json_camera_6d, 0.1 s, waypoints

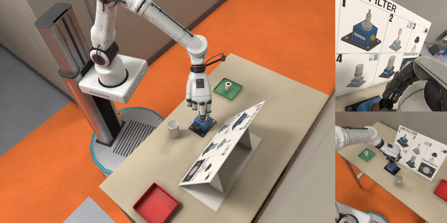R 166 -10 1204, 7 59 80, 2 80 -60, 19, tips 22 45 177, 34 83 178, 9 87 179, -14 60 80, -31 59 72. Base. Camera 1103, -9 -60 -80
{"arm": {"position": [0.166, -0.010, 1.204], "rotation": [0.997, -0.061, -0.040, 0.025, 0.802, -0.597], "gripper": 0.019, "thumb": [0.022, 0.045, 0.177], "index": [0.034, 0.083, 0.178], "middle": [0.009, 0.087, 0.179], "ring": [-0.014, 0.060, 0.080], "little": [-0.031, 0.059, 0.072]}, "base": [0.000, 0.000, 0.000]}

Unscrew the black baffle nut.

{"arm": {"position": [0.166, -0.009, 1.203], "rotation": [0.855, -0.454, 0.250, 0.512, 0.663, -0.546], "gripper": 0.004, "thumb": [0.022, 0.056, 0.174], "index": [0.033, 0.081, 0.176], "middle": [0.009, 0.081, 0.176], "ring": [-0.014, 0.060, 0.080], "little": [-0.031, 0.059, 0.072]}, "base": [0.000, -0.001, 0.000]}
